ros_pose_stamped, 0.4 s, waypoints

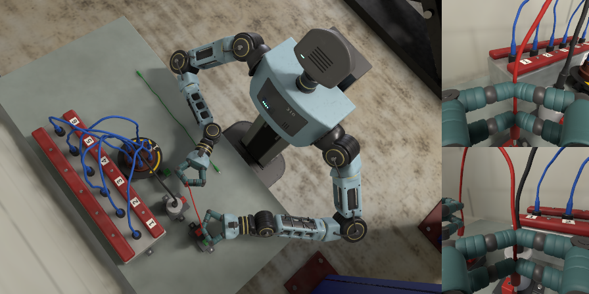R 511 -3 143, 90 43 0, 43 -90 -1, 0, tips 19 -4 107, 19 5 108, -19 7 108, -19 -7 108. L 562 135 146, 80 -58 -18, -58 -81 2, 0, tips 19 4 108, 19 -6 109, -19 -7 108, -19 7 108. Base. Camera 718 131 1263, -33 -14 -93, -76 63 17
right_pose: {position: {x: 0.5110, y: -0.0032, z: 0.1433}, orientation: {x: -0.689, y: -0.150, z: -0.691, w: 0.159}}
right_gripper: {position: 0.0000}
right_thumb: {thumb_x: 0.0185, thumb_y: -0.0044, thumb_z: 0.1071}
right_index: {index_x: 0.0186, index_y: 0.0052, index_z: 0.1084}
right_middle: {middle_x: -0.0186, middle_y: 0.0067, middle_z: 0.1077}
right_ring: {ring_x: -0.0186, ring_y: -0.0068, ring_z: 0.1078}
left_pose: {position: {x: 0.5625, y: 0.1354, z: 0.1463}, orientation: {x: 0.732, y: -0.228, z: 0.608, w: 0.205}}
left_gripper: {position: 0.0000}
left_thumb: {thumb_x: 0.0186, thumb_y: 0.0040, thumb_z: 0.1076}
left_index: {index_x: 0.0186, index_y: -0.0059, index_z: 0.1086}
left_middle: {middle_x: -0.0186, middle_y: -0.0069, middle_z: 0.1077}
left_ring: {ring_x: -0.0186, ring_y: 0.0067, ring_z: 0.1077}
base: {forward: 0.0000, left: 0.0000, turn_left: 0.000}

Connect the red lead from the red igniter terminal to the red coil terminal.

right_pose: {position: {x: 0.5412, y: 0.0236, z: 0.1213}, orientation: {x: -0.700, y: -0.087, z: -0.702, w: 0.096}}
right_gripper: {position: 0.0003}
right_thumb: {thumb_x: 0.0185, thumb_y: 0.0112, thumb_z: 0.0906}
right_index: {index_x: 0.0186, index_y: -0.0175, index_z: 0.0787}
right_middle: {middle_x: -0.0186, middle_y: -0.0160, middle_z: 0.0798}
right_ring: {ring_x: -0.0186, ring_y: 0.0161, ring_z: 0.0798}
left_pose: {position: {x: 0.5694, y: 0.1375, z: 0.1263}, orientation: {x: 0.686, y: -0.176, z: 0.680, w: 0.191}}
left_thumb: {thumb_x: 0.0186, thumb_y: -0.0121, thumb_z: 0.0905}
left_index: {index_x: 0.0186, index_y: 0.0173, index_z: 0.0786}
left_middle: {middle_x: -0.0186, middle_y: 0.0161, middle_z: 0.0797}
left_ring: {ring_x: -0.0186, ring_y: -0.0163, ring_z: 0.0797}
base: {forward: 0.0000, left: 0.0002, turn_left: 0.000}
